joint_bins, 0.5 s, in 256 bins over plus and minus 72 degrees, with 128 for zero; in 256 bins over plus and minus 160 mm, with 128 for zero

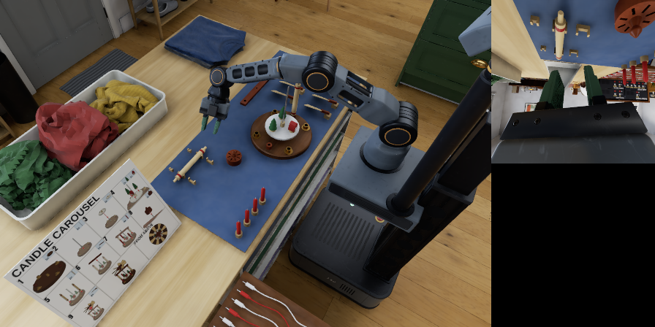R joints -15 57 57 41 66 66, 631 268 145, -7 60 -80, -94 -31 -16, 34. Torso joints 474. Base. Camera 66 910 1083, 32 -50 -81, -84 -54 0

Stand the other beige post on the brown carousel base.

118 142 124 149 102 141 92 128 128 128 128
